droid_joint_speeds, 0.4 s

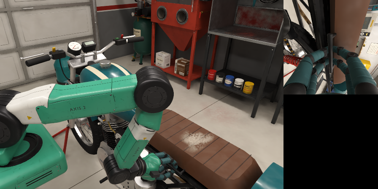R joints 35 75 133 -21 -91 -16, 512 -202 841, 89 -17 -43, 43 0 90, 0, tips 19 -4 146, 18 6 147, -18 6 145, -18 -5 146. Torso joints 876. Camera 29 -584 1491, 57 66 -48, 76 -65 0

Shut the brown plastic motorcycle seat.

[0.01, 0.01, 0.00, -0.01, -0.02, -0.01, 1.00, 0.000, 0.000, 0.000, 0.000, 0.000, 0.000, 0.000, 0.000, 0.000, 0.000, -0.002, 0.003, 0.000]
